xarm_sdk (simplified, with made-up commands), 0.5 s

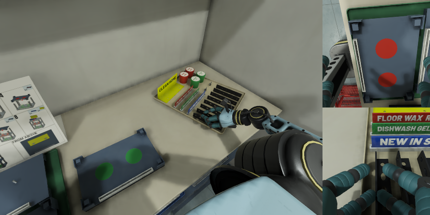R 334 -508 903, 80 19 -57, 23 -97 0, 14, tips 19 -15 131, 19 16 131, -19 7 128, -19 -7 128. L 332 398 1057, -1 -8 -100, 99 -17 0, 112, tips 19 66 131, 19 -66 131, -19 -66 131, -19 66 131. Base. Head -39 46. Camera 113 -51 1446, 54 -44 -72, -63 -78 0
right.set_servo_cartesian([334.2, -508.2, 902.6, -179.9, -55.0, 13.4])
right.set_gripper_position(109)
right.move_thumb(18.6, -15.0, 131.3)
right.move_index(18.6, 15.5, 131.2)
right.move_middle(-18.6, 6.9, 128.3)
right.move_ring(-18.6, -7.0, 128.3)
left.set_servo_cartesian([332.2, 397.8, 1056.8, 180.0, 4.9, 80.1])
left.set_gripper_position(850)
left.move_thumb(18.6, 66.1, 131.0)
left.move_index(18.6, -66.1, 131.0)
left.move_middle(-18.6, -66.1, 131.0)
left.move_ring(-18.6, 66.1, 131.0)
base.move(0.0, 0.0, 0.0)
head.move(-39.1, 46.0)

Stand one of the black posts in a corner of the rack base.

right.set_servo_cartesian([349.2, -480.2, 952.9, -180.6, -50.2, 12.6])
right.set_gripper_position(110)
right.move_thumb(18.6, -14.8, 131.3)
right.move_index(18.6, 15.8, 131.4)
right.move_middle(-18.6, -4.6, 122.5)
right.move_ring(-18.6, 4.5, 122.5)
left.set_servo_cartesian([332.1, 397.8, 1056.7, 179.9, 4.9, 80.1])
